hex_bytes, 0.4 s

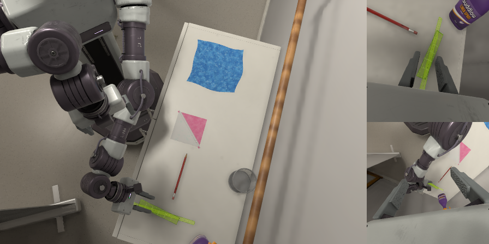R -186 690 183, 0 100 0, 88 0 47, 104. L -109 1011 -39, 67 69 -28, -21 -19 -96, 36. Camera 1045, 0 97 25, 100 0 0

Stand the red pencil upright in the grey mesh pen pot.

8008008008008008000008D874B81C9CF6E550ABF9
